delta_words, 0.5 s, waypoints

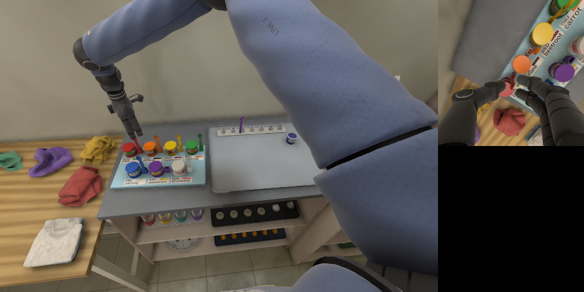R -375 560 629, -1 100 6, 53 6 -84, 20, tips 0 -22 177, 15 21 177, -15 20 178. Base. Head -15 46. Camera 720, 0 72 69, 100 0 0

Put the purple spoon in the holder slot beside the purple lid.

R right 109 up 28 away 31 tipnear 2 cw 32 tipleft 1 open 1t500500500i500500500m500500500 B500500500
